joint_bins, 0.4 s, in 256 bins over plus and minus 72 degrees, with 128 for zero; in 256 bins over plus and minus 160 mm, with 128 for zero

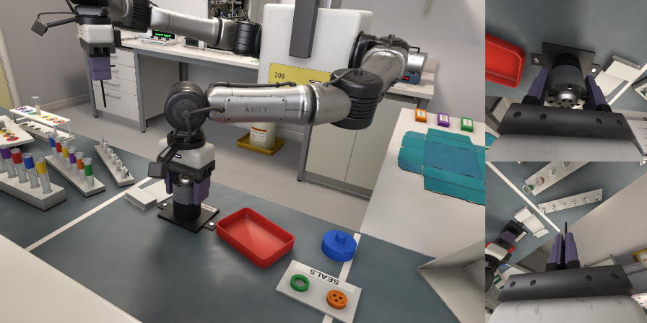R joints 102 40 -88 80 98 -101 -113, 602 -270 239, 0 0 -100, -44 -90 0, 3. L joints 85 5 -87 55 84 -89 52, 649 10 64, 0 0 -100, 4 -100 0, 56. Torso joints 222. Base. Camera 1070 363 414, -78 -43 -46, -51 86 6

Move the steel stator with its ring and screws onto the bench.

128 128 128 128 128 128 128 0 128 128 128 128 128 128 128 124 128 128 128 128
